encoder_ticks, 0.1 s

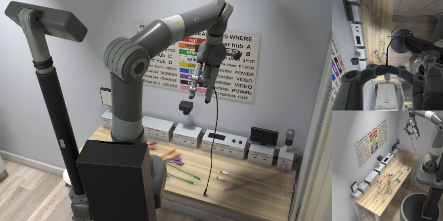R joints -17 -12 -53 101 -150 -110 15, 329 -250 602, -2 11 -99, -97 24 4, 0, tips 0 -12 158, 30 94 176, 0 8 161, -30 94 177. Torso joints 857. Base. Camera -809 -318 1312, 79 17 -59, 16 -99 -6
1852,1911,1439,3201,344,797,2214,0,0,-12,158,30,94,176,0,8,161,-30,94,177,857,0,0,2048

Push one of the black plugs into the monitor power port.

1872,1949,1375,3256,298,921,2083,0,0,-4,153,30,94,176,0,-7,152,-30,94,177,857,0,0,2048
